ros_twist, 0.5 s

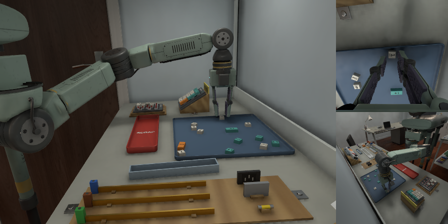R 798 216 39, 0 0 -100, 99 -15 0, 25. Base. Camera 561 -579 288, 5 96 -29, 100 -7 -6

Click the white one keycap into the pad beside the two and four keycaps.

twist: {linear: {x: 0.000, y: 0.000, z: -0.018}, angular: {x: 0.00, y: 0.00, z: 0.00}}
gripper: {position: 0.000}
cmd_vel: {linear: {x: 0.000, y: 0.000}, angular: {z: 0.000}}
